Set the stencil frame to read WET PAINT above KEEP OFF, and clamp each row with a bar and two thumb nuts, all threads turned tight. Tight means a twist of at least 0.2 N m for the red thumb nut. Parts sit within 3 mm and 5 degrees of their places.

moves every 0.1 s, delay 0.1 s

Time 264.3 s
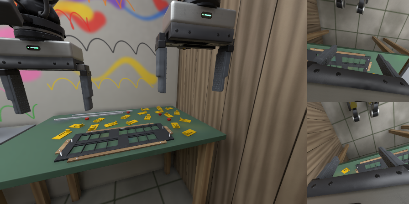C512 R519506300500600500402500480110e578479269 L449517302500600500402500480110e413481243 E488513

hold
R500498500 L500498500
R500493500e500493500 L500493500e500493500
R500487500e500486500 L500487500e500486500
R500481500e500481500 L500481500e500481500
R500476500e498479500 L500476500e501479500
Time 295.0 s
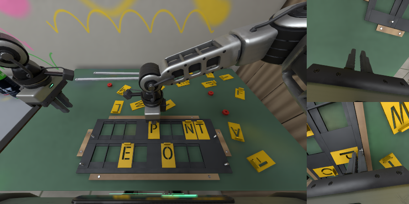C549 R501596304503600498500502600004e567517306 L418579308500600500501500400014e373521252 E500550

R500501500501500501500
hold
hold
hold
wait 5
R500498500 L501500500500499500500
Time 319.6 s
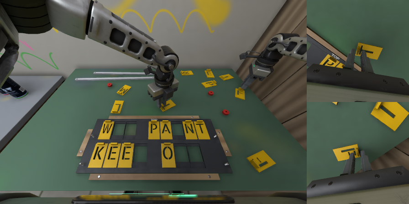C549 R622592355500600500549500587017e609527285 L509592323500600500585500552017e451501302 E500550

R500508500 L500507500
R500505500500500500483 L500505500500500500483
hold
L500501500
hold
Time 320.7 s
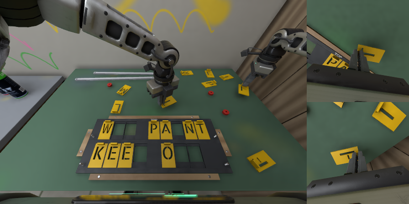C549 R620588354500600501548499588004e611524283 L509589323500600500588500548004e450498301 E500550

R460491469500494500500 L479494488500538500500
R453493463500493500500e518490472 L475497485499545500500
R449493461499492501500e514493475 L474498484500549500500
R447494459499492501500e510498482 L473499484500550500500
R447496459499492501500e507498486 L473499484500551501500
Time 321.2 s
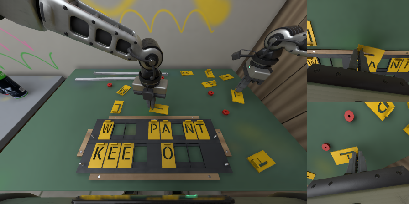C549 R599583338501600501538499592004e620520269 L498585316500600500598500480004e435497300 E500550

R447496459500492501500e504498491 L473501484500551501500
R446498459499492501500 L473502483499551500500
R446500459499492500500 L474502484499549500500
R446501459499492500500 L475503486500546501500e475504492
R446503459499492501500 L480508488500537501500e482504494
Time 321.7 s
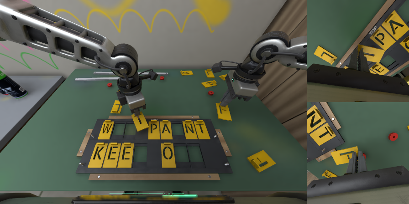C549 R568581314501600501523499597004e622519266 L482586306500600500534500406004e419500296 E500550

R447504459499492501500 L486513491500527500500e488507497
R447506460499492501500 L492516495500516500500
R446507460500492501500e470490538 L496517498
R448507461500492500500e461488543 L500512500
R452507463499492500500
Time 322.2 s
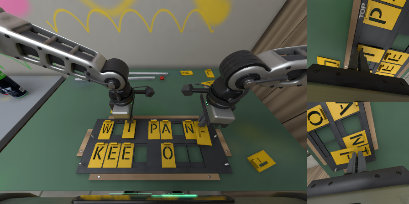C549 R543584295500600501510499600004e612515279 L477592303500600500500500400004e413503295 E500550

R460511470499494501500
R470515478499496501500
R482518487499498501500
R493518495
R499512499
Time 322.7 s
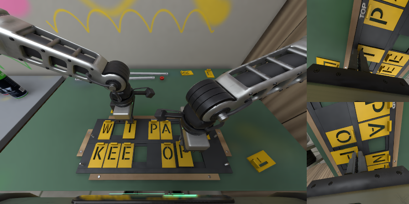C549 R525590281501600500500500600004e593515296 L477593303500600500501500400004e414504296 E500550

hold
hold
hold
R500502500497500497500 L500501499497500496500
R500504500495500494500 L500503499494500492500
R499504500496500495500 L499504499
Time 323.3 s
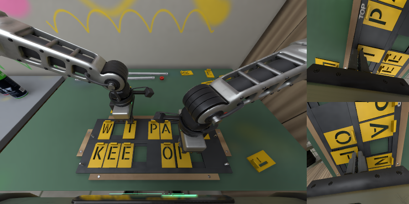C549 R525594280503600497500503600004e591517298 L477594303504600498500498400004e412505296 E500550

R499504500 L500504500498500497500
R500503501 L500503501
R498501502 L498501502501500501500
R498501502502500503500 L498501502503500504500
R500502501504500506500 L499502501504500506500
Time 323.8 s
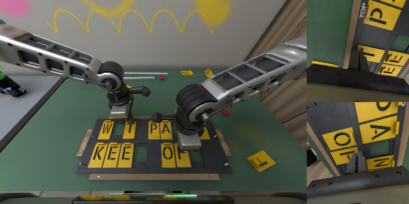C549 R524595281506600495500505600004e588518299 L477595303507600496500496400004e409508295 E500550

R500502500504500506500 L500502500504500506500
R501502500502500503510 L500502500502500503510
R500501500501500501500
hold
hold
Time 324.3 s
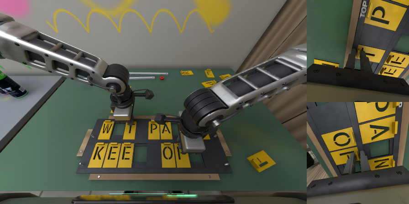C549 R525596281499600500500500600014e592519297 L476596303501600500500500400014e413506296 E500550

R500498500 L500498499
R500490500e500490498 L500490499
R502482501500501500500 L498482500
R508480510500504500500 L489479501
R515482521500508500500 L478482502
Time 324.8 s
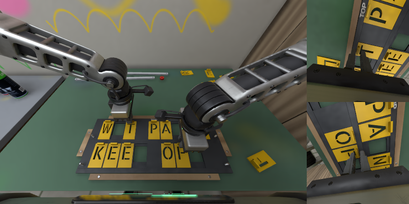C549 R525592281499600500501500600014e593516296 L476592303501600500500500400014e412504295 E500550

R524487534500513500500 L465487503e467495476
R532491543500518499503 L453491503500500501500
R537493550500521499500 L446492504
R540494554500522499500 L442492505e452521457
R541495555500522500500 L440491505e454531453
